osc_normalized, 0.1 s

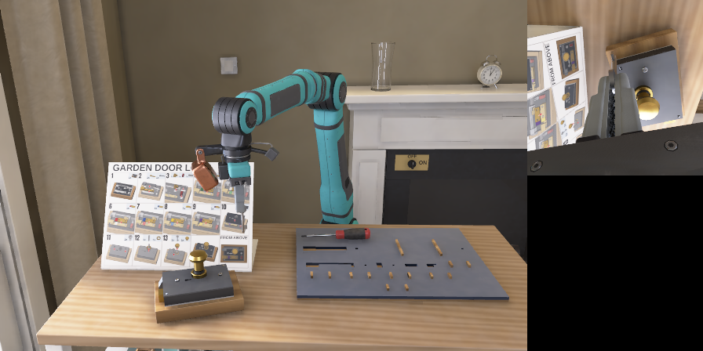R 703 -287 221, 0 1 -100, 97 25 0, 3. Camera 1788 -126 681, -94 -9 -33, -8 100 -3

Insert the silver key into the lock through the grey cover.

[0.087, -0.141, 0.020, -0.001, 0.000, 0.017, 1.00]
